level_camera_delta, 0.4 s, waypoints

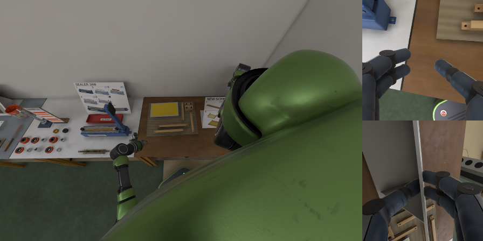R 394 763 595, 2 86 -50, 3 -51 -86, 0, tips 0 -8 144, 12 6 146, -12 6 146. L -309 848 279, -21 82 53, 98 19 9, 31, tips 0 24 146, 12 -24 147, -12 -24 147. Base. Head -37 62. Camera 1812, 0 88 47, 100 0 0

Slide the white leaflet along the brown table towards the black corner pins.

R499498543500500500501t500522487i500480489m500481490 L500500500500500500499t500500500i500500499m500500499 B500500500
